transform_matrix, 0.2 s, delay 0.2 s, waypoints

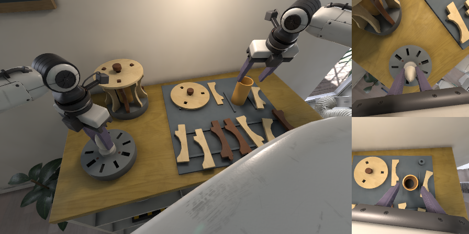R 416 -560 156, 29 -18 -94, -51 -86 0, 73. L 481 13 92, 0 0 -100, -83 -56 0, 36. Base. Head -32 50. Camera 135 -41 534, 54 -34 -77, -53 -85 0
right matrix: 0.807 -0.512 0.294 0.416 -0.481 -0.859 -0.175 -0.560 0.343 0.000 -0.939 0.156; gripper: 0.073
left matrix: 0.556 -0.831 -0.001 0.481 -0.831 -0.556 0.000 0.013 -0.001 0.001 -1.000 0.092; gripper: 0.036
base: 0.000 0.000 0.000
head: -0.562 0.874

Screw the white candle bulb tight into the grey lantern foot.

right matrix: 0.807 -0.512 0.295 0.416 -0.481 -0.859 -0.175 -0.560 0.343 0.000 -0.939 0.157
left matrix: 0.540 -0.841 -0.006 0.480 -0.841 -0.540 -0.002 0.012 -0.002 0.006 -1.000 0.093; gripper: 0.045
head: -0.558 0.873
